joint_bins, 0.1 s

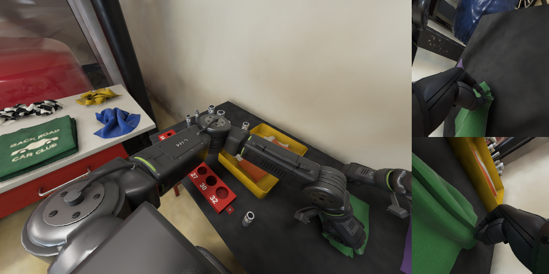R joints 81 49 -92 83 101 -42 -56, 619 -207 49, 32 -9 -94, 26 96 -1, 0, tips 13 35 104, 14 48 105, 6 38 54, -8 36 49, -18 34 44. L joints 79 6 -93 97 74 -48 -17, 401 -184 52, 24 -7 -97, 27 96 0, 0, tips 11 -31 104, 14 -44 104, 6 -38 53, -9 -36 47, -18 -35 42. Torso joints 594. Base. Head 36 44. Camera 121 47 519, 58 43 -69, 59 -81 0

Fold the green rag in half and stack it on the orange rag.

129 128 129 129 128 126 129 0 128 128 128 128 128 128 128 128 128 128 128 128 128 128 128 129 129 129 130 129 127 128 1 128 128 128 128 128 128 128 128 128 128 128 128 128 128 128 128 128 128 128 128 128
